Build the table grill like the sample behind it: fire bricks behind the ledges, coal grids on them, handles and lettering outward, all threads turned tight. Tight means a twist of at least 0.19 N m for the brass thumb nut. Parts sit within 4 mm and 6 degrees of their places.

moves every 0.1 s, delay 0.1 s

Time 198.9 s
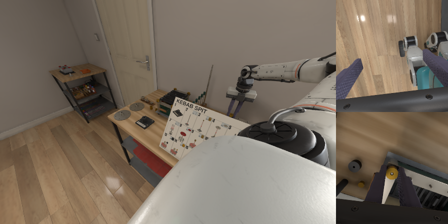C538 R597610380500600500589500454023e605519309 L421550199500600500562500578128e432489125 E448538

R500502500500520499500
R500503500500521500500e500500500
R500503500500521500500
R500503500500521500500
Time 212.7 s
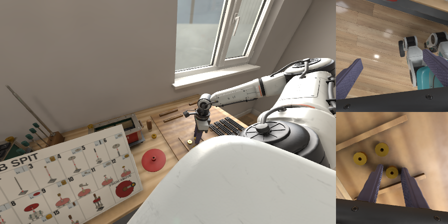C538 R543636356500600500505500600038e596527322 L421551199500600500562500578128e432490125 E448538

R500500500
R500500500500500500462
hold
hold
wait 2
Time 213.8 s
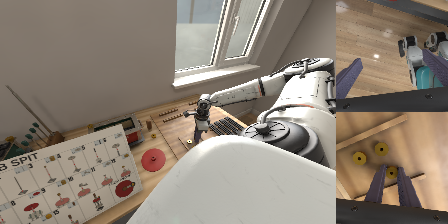C538 R543636356500600500505500600023e596528322 L421551199500600500562500578128e432490125 E448538

R500472500
R499459500
R498452499500499500500
R495452499500496500500e508495488
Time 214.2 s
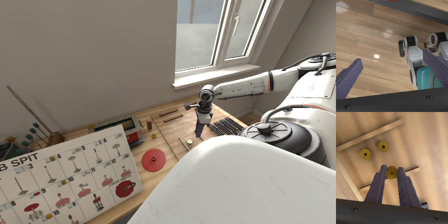C538 R543619356500600501505499600023e600523317 L421551199500600500562500578128e432490125 E448538

R483462501499488500500e500506502
R470475501499479500500
R459487502500471499500
R454493502500467499500
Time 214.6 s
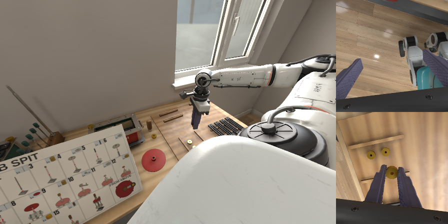C538 R533607356500600500482500598023e599525319 L421551199500600500562500578128e432490125 E448538

R452495502500466500500
R451495501500466501500
R451494502500466501500
R452494502500466500500
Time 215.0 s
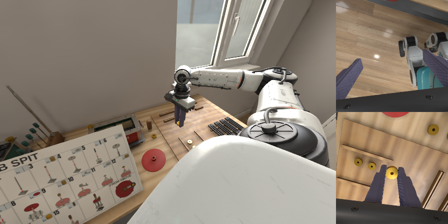C538 R510604357500600500430500572023e581540336 L421551199500600500562500578128e432490125 E448538

R452494502501466500500
R452494502501466500500
R452494501500466500500
R452494501500465500500
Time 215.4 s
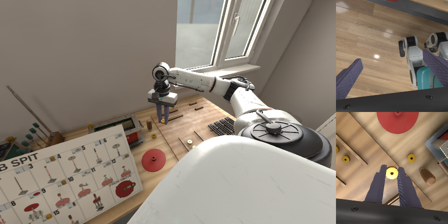C538 R491602358500600500406501533023e566548342 L421551199500600500562500578128e432490125 E448538

R451494502501465501500e452504508
R452494502501466501500
R454496502500468501500
R459499501500471500500
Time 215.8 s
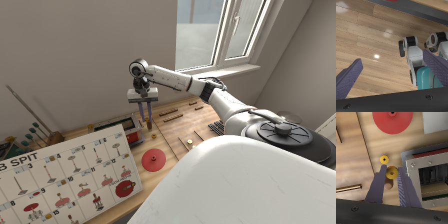C538 R470599359500600500402500481023e544551346 L421550199500600500562500578128e432489125 E448538

R471503501501479501500
R484506501501488501500
hold
R499502500
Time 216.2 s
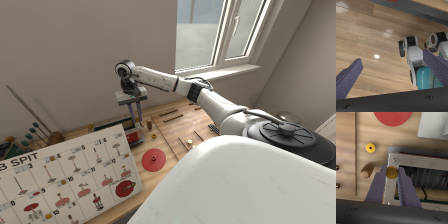C538 R459600359500600500410500456023e531551346 L421550199500600500562500578128e432489125 E448538

hold
R500500500500500500500
hold
R501500498
R501501495500499500500
R502502492
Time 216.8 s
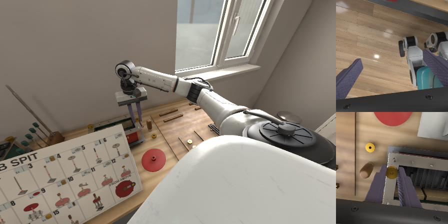C538 R459601359500600500410500456023e531551346 L421550199500600500562500578128e432489125 E448538

R502504491
R502506493
R501508496500499500500
R500508498
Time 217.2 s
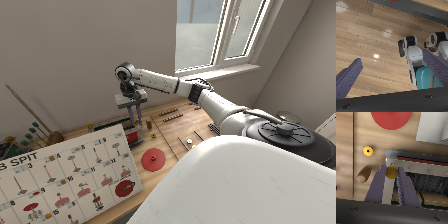C538 R460603356500600500411500455023e532553346 L421550199500600500562500578128e432489125 E448538

R500506499
R500503500
hold
hold
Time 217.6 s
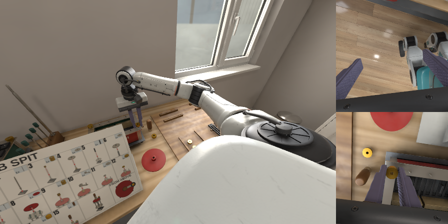C538 R460605355500600500411500454023e532553346 L421550199500600500562500578128e432489125 E448538

hold
R500501500
R500503500
R500505500
R500505500
R500505500
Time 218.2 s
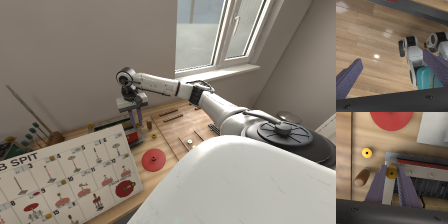C538 R460606355500600500411500454023e533554346 L421550199500600500562500578128e432489125 E448538

R500505500499500500500
R500505500
R500504500
hold
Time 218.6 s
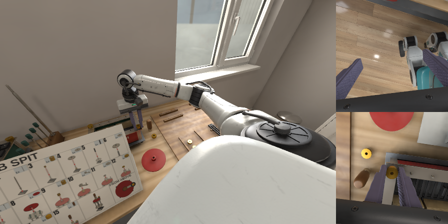C538 R460609355500600500411500454023e533555345 L421550199500600500562500578128e432489125 E448538

hold
R500502500500523500500
R500502500500546500500
R500502500500554500500
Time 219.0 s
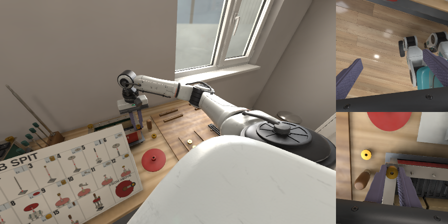C538 R460609356500600500406500467023e533555345 L421550199500600500562500578128e432489125 E448538

R500502500500554500500
R500502500500554500500
R500502500500555500500
R500502500500555500500
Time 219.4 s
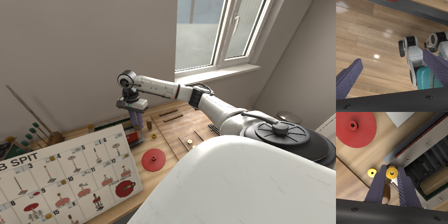C538 R460609356500600500416500554023e532557345 L421550199500600500562500578128e432489125 E448538

R500502500500554500500
R500502500500554500500
R500502500500555500500e501500500
R500502500500555500500
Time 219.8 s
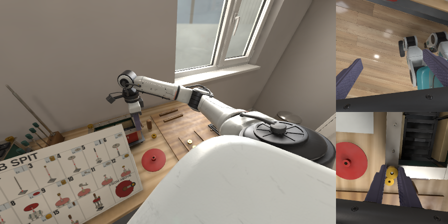C538 R460609356500600500472500596023e532558345 L421550199500600500562500578128e432489125 E448538

R500502500500555500500
R500502500500555500500
R500502500500555500500e501497501
R500502500499554500500
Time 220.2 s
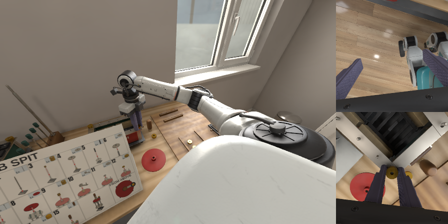C538 R460609356500600500552500586023e532559344 L421550199500600500562500578128e432489125 E448538

R500502500499554500500
R500502500500555500500
R500502500500555500500e500502499
R500502500500554500500e502496501
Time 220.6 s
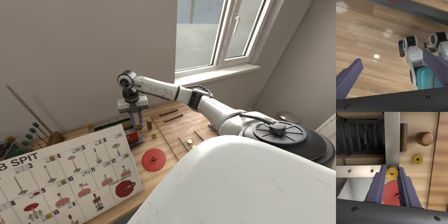C538 R460609356500600500598500521023e532559344 L421550199500600500562500578128e432489125 E448538

R500502500500554500500
R500502500500555500500
R500502500500555500500
R500502500499555500500
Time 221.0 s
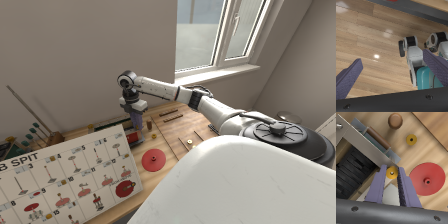C538 R460609356500600500582500443023e532559344 L421551199500600500562500578128e432490125 E448538

R500502500499551500500
R500502500500532500500
hold
hold
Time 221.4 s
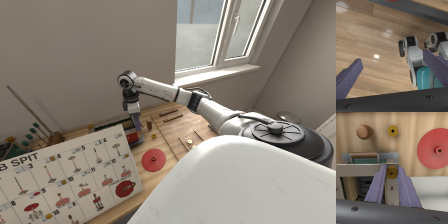C538 R460609356500600500528500404023e531561344 L421551199500600500562500578128e432490125 E448538

hold
R500500500
hold
hold
hold
R500500500500500500510
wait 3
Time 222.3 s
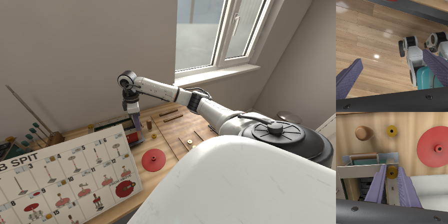C538 R460609355500600500526500404033e531561344 L421550199500600500562500578128e432490125 E448538

R500501500500491500500
R500501500500470500500
R500501500500452500500
R500501500500446500500
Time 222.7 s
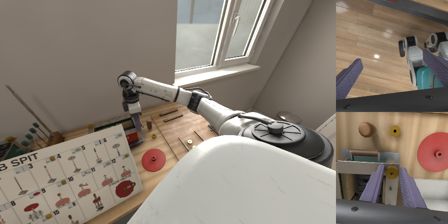C538 R460610355500600500554500416033e532560344 L421551199500600500562500578128e432490125 E448538

R500500500500445500500
R500500500500444500500
R500500500500444500500
R500500500500444501500
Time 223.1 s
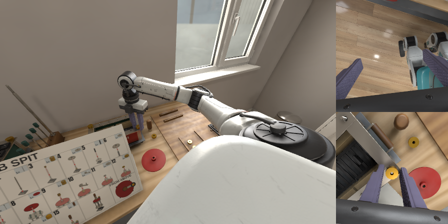C538 R460610355500600500597500474033e532558344 L421551199500600500562500578128e432490125 E448538

R500500500500444501500
R500500500500444500500
R500500500501445500500
R500500500500445500500
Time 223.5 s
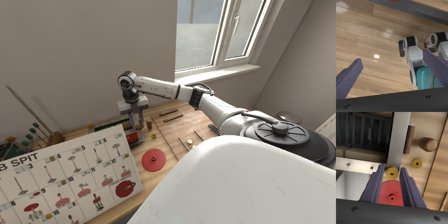C538 R460610355500600500583500556033e533556345 L421551199500600500562500578128e432490125 E448538

R500500500500444500500
R499500500500444500500
R500500500500444500500
R500500500500445500500
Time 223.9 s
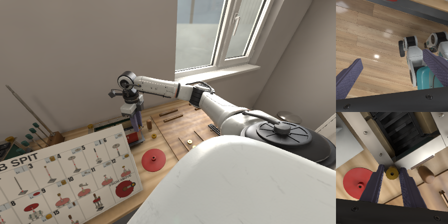C538 R460610355500600500514500599033e533554345 L421551199500600500562500578128e432490125 E448538

R500500500500445500500
R500500500500444500500
R500500500500444500500
R500500500500444500500
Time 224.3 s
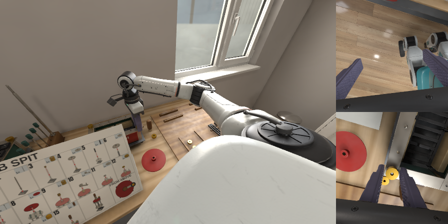C538 R460610355500600500427500569033e534553346 L421551199500600500562500578128e432490125 E448538

R500500500500445500500
R500500500500445500500
R500500500500444500500
R500500500500444500500
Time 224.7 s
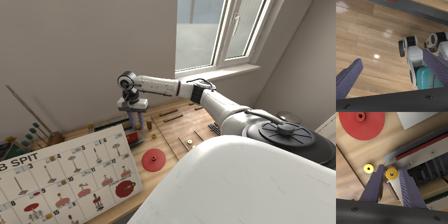C538 R460610355500600500400500491033e534551346 L421551199500600500562500578128e432490125 E448538

R500500500500445500500
R500500500500445500500
R500500500500453500467
R500500500500474500500
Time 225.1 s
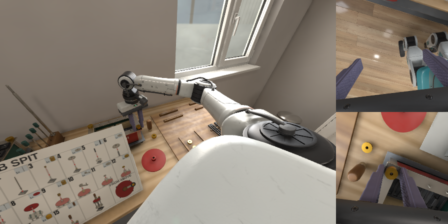C538 R460610355499600500432499427033e534551346 L421551199500600500562500578128e432490125 E448538

hold
hold
hold
hold
